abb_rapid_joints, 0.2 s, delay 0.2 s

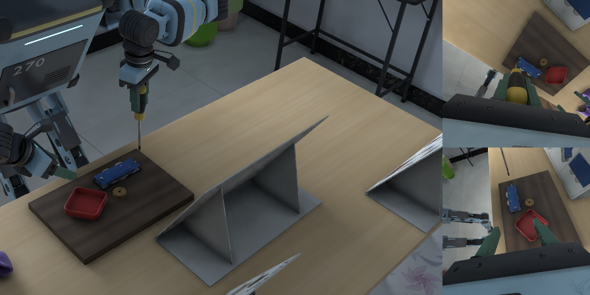R joints 129 65 -106 116 125 -50 -54, 453 -179 925, 0 70 -71, 100 -1 0, 70. L joints 131 23 -84 104 -77 97 104, 453 55 1005, 0 0 -100, 37 -93 0, 29. Torso joints 370. Base. Camera 1439 -730 1895, -52 58 -63, 70 71 8
T_ROB_R: MoveAbsJ [129.1,65.0,-106.1,116.4,125.3,-49.8,-54.3], vmax, fine, tool0;
T_ROB_R: g_MoveTo 69.6;
T_ROB_L: MoveAbsJ [131.4,22.6,-84.2,103.6,-77.2,97.3,103.7], vmax, fine, tool0;
T_ROB_L: g_MoveTo 29.0;
Set_torso [369.5];
Set_base [0.0,0.0,0.0];

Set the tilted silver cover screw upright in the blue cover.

T_ROB_R: MoveAbsJ [129.1,65.0,-106.0,116.4,125.3,-50.0,-54.6], vmax, fine, tool0;
T_ROB_L: MoveAbsJ [130.2,19.8,-85.0,102.2,-78.9,95.9,104.6], vmax, fine, tool0;
T_ROB_L: g_MoveTo 0.0;
Set_base [0.0,-0.1,0.0];
